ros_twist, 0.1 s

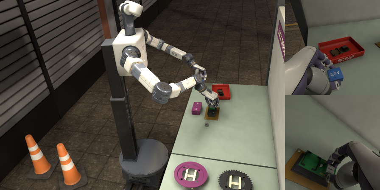R 581 -210 87, 1 3 -100, 98 -21 0, 16, tips 14 31 124, 24 62 125, 6 63 125, -10 43 56, -22 42 51. L 530 162 73, 3 -58 -81, -99 10 -11, 14, tips 14 -26 124, 16 -66 125, 6 -45 63, -10 -43 56, -22 -42 51. Base. Camera 462 -1702 1101, -19 84 -51, 98 15 -13

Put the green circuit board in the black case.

right_twist: {linear: {x: 0.001, y: 0.002, z: -0.013}, angular: {x: 0.03, y: -0.01, z: -0.04}}
right_gripper: {position: 0.001}
right_thumb: {thumb_x: 0.000, thumb_y: 0.000, thumb_z: 0.000}
right_index: {index_x: 0.000, index_y: 0.000, index_z: 0.000}
right_middle: {middle_x: 0.000, middle_y: 0.000, middle_z: 0.000}
right_ring: {ring_x: 0.000, ring_y: 0.000, ring_z: 0.000}
right_little: {little_x: 0.000, little_y: 0.000, little_z: 0.000}
left_twist: {linear: {x: 0.000, y: 0.000, z: 0.000}, angular: {x: 0.00, y: 0.00, z: 0.00}}
left_gripper: {position: 0.000}
left_thumb: {thumb_x: 0.000, thumb_y: 0.000, thumb_z: 0.000}
left_index: {index_x: 0.000, index_y: 0.000, index_z: 0.000}
left_middle: {middle_x: 0.000, middle_y: 0.000, middle_z: 0.000}
left_ring: {ring_x: 0.000, ring_y: 0.000, ring_z: 0.000}
left_little: {little_x: 0.000, little_y: 0.000, little_z: 0.000}
cmd_vel: {linear: {x: 0.000, y: 0.000}, angular: {z: 0.00}}
